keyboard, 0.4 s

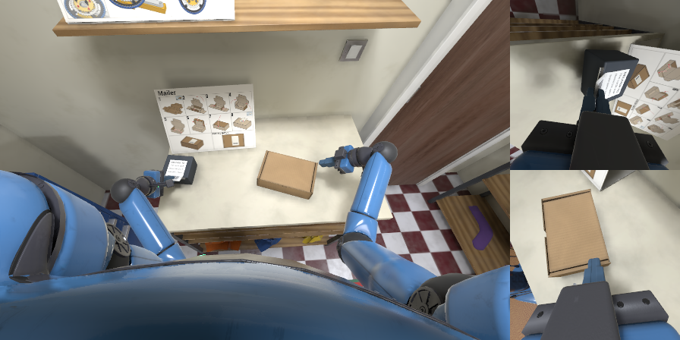R 285 691 427, -58 76 29, 36 -8 93, 0. L -347 730 370, 18 80 58, 7 -59 80, 7. Base. Head 8 60. Camera 825, 1 87 50, 100 -1 0

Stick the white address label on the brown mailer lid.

R> r3 L> d9 r77 s2 k1 x7
